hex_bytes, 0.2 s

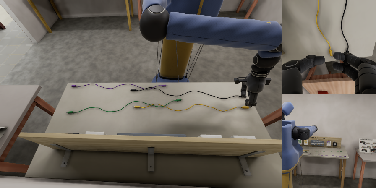R 542 627 370, 24 96 -13, 33 4 94, 21, tips 0 -23 159, 15 21 160, -15 21 160. Camera 1570, -5 83 56, 100 6 0

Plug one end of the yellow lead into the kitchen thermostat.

73581E89076F8B265CDC7800800800800800800800800800
